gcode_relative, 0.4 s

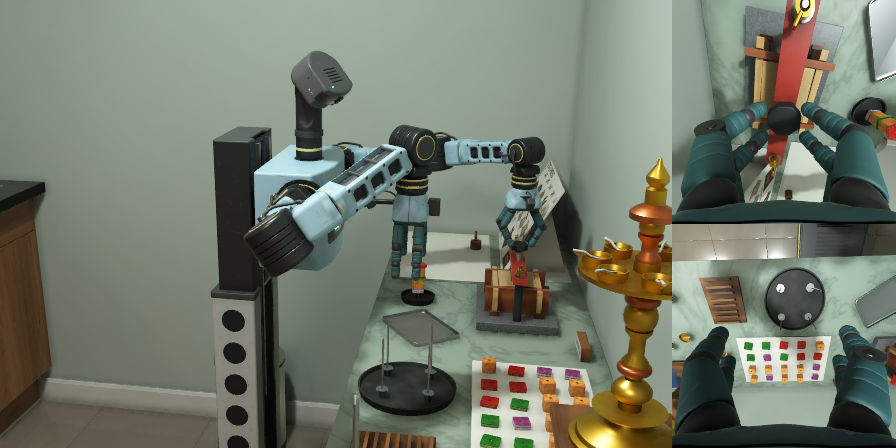R 320 -328 294, 0 0 -100, 0 100 0, 112, tips 19 -66 131, 19 66 131, -19 66 131, -19 -66 131. L 547 161 195, 0 1 -100, -99 -17 0, 35, tips 19 25 131, 19 -26 131, -19 -26 131, -19 26 131. Base. Camera 441 -1689 776, -18 94 -29, 98 19 0

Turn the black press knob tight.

T2 G91 G1 X0.2 Y0.8 Z61.6 A0.0 B0.0 C0.0 S33.7
